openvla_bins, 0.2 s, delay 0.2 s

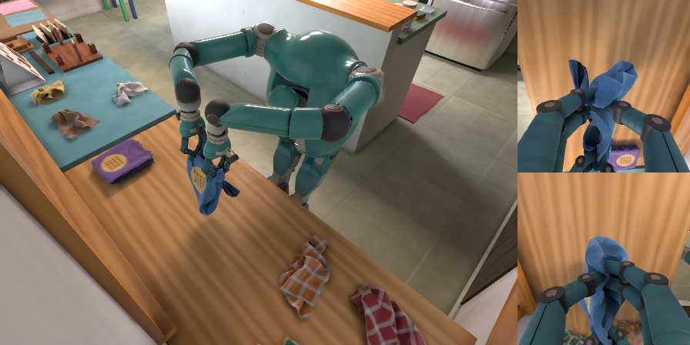R -215 -64 1054, -3 75 67, 69 -47 56, 0, tips 0 -6 142, 12 8 144, -12 7 144. L -136 1 995, -12 68 72, -70 45 -55, 1, tips 0 8 142, 12 -11 145, -12 -10 145. Base. Camera 1761, 0 -67 -74

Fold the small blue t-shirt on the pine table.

128 128 128 128 128 128 0 128 128 128 128 128 128 128 128 128 128 128 128 128 128 128 0 128 128 128 128 128 128 128 128 128 132 110 128
